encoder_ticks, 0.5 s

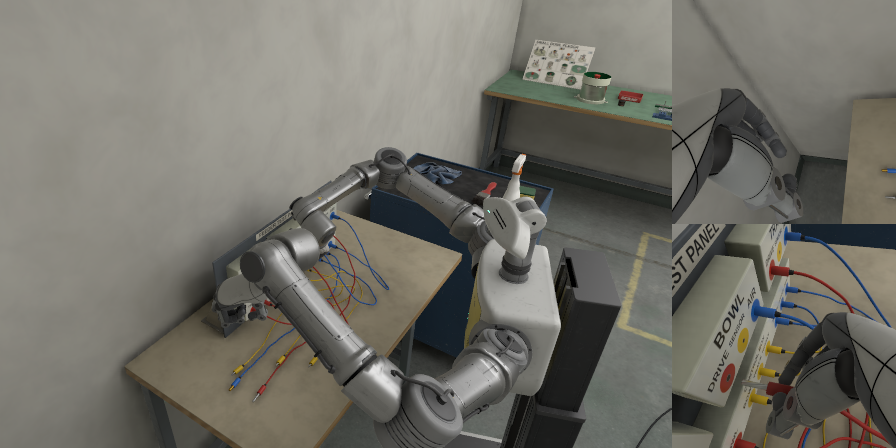R joints 100 52 -88 93 -100 99 6, 662 -192 200, 59 7 -81, -36 -87 -34, 2, tips 18 37 122, 19 62 124, 7 49 67, -11 47 60. L joints 115 87 -80 87 -84 83 -134, 603 350 462, 5 -17 -98, -96 -29 0, 10, tips 17 -32 122, 18 -70 124, 7 -47 80, -11 -43 71. Torso joints 654. Base. Camera 245 1027 1171, 20 -81 -54, -97 -24 1
3185,2637,1048,3102,906,3173,2118,2,18,37,122,19,62,124,7,49,67,-11,47,60,3358,3041,1134,3040,1094,2992,525,10,17,-32,122,18,-70,124,7,-47,80,-11,-43,71,654,0,0,2048

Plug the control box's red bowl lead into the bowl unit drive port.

3183,2635,1047,3094,900,3169,2112,0,18,43,120,20,57,122,7,49,67,-11,47,60,3358,3041,1134,3041,1094,2992,525,10,16,-32,122,18,-69,124,7,-47,81,-11,-44,72,654,0,0,2048
